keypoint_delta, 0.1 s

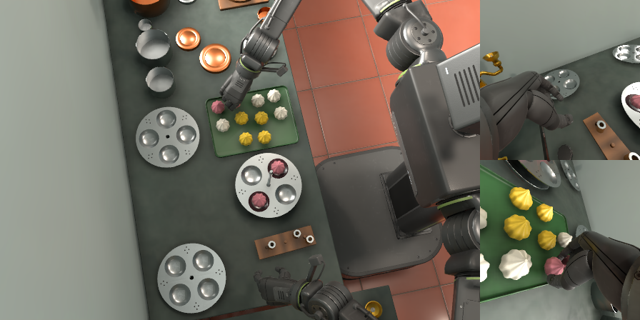R -16 1377 559, -18 98 10, -48 0 -88, 17, tips 13 19 104, 13 59 106, 6 36 60, -8 34 53, -18 33 48. L 66 1271 99, -9 88 46, 98 0 19, 17, tips 13 -19 104, 13 -60 105, 5 -37 62, -8 -34 55, -18 -33 50. Base. Camera 1402, 0 96 27, 100 0 0

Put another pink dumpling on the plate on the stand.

R507468487493499488507499514t501506499i501494499m500500499r500500499l500501498 L500500500t500500500i500500500m500500500r500500500l500500500 B500500500
